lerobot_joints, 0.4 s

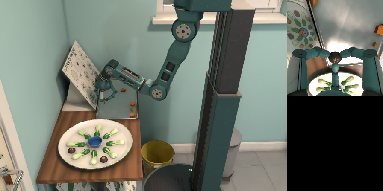R joints 21 11 103 -11 -76 -165, 467 -170 64, 0 0 -100, -80 60 0, 32, tips 0 -25 136, 21 12 136, -21 12 136. Torso joints 690. Base. Camera 300 1148 935, -3 -84 -54, -100 3 1
{"j1.pos": 20.9, "j2.pos": 11.4, "j3.pos": 103.3, "j4.pos": -10.9, "j5.pos": -76.1, "j6.pos": -164.9, "grip.pos": 22, "thumb_x.pos": 0.0, "thumb_y.pos": -24.9, "thumb_z.pos": 135.7, "index_x.pos": 20.8, "index_y.pos": 12.0, "index_z.pos": 136.3, "middle_x.pos": -20.9, "middle_y.pos": 12.1, "middle_z.pos": 136.1, "t1.pos": 690.2, "forward.pos": 0.0, "left.pos": 0.0, "turn_left.pos": 0.0}

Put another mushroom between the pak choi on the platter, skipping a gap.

{"j1.pos": 6.7, "j2.pos": 12.2, "j3.pos": 102.1, "j4.pos": -11.1, "j5.pos": -75.6, "j6.pos": -164.2, "grip.pos": 20, "thumb_x.pos": 0.0, "thumb_y.pos": -24.7, "thumb_z.pos": 135.6, "index_x.pos": 18.7, "index_y.pos": 11.0, "index_z.pos": 136.0, "middle_x.pos": -18.8, "middle_y.pos": 11.1, "middle_z.pos": 135.9, "t1.pos": 690.2, "forward.pos": 0.0, "left.pos": 0.0, "turn_left.pos": 0.0}
